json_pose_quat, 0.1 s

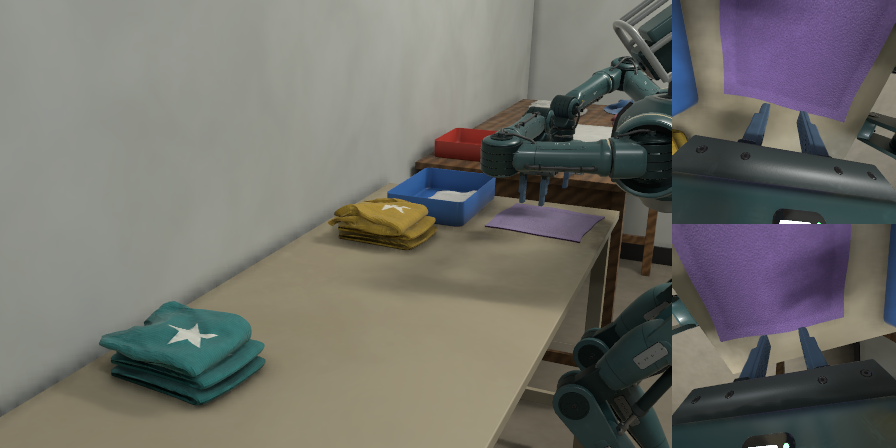R 323 -207 87, 2 3 -100, 100 -8 2, 41. L 341 2 88, 2 -4 -100, -100 7 -2, 39. Base. Camera -108 2088 676, 41 -86 -30, -90 -44 0
{"right": {"position": [0.323, -0.207, 0.087], "rotation": [0.003, -0.734, -0.679, -0.018], "gripper": 0.041}, "left": {"position": [0.341, 0.002, 0.088], "rotation": [0.006, 0.680, -0.733, 0.022], "gripper": 0.039}, "base": [0.000, 0.000, 0.000]}

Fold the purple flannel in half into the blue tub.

{"right": {"position": [0.312, -0.206, 0.077], "rotation": [0.006, -0.737, -0.676, -0.015]}, "left": {"position": [0.331, 0.002, 0.078], "rotation": [0.008, 0.678, -0.735, 0.019]}}
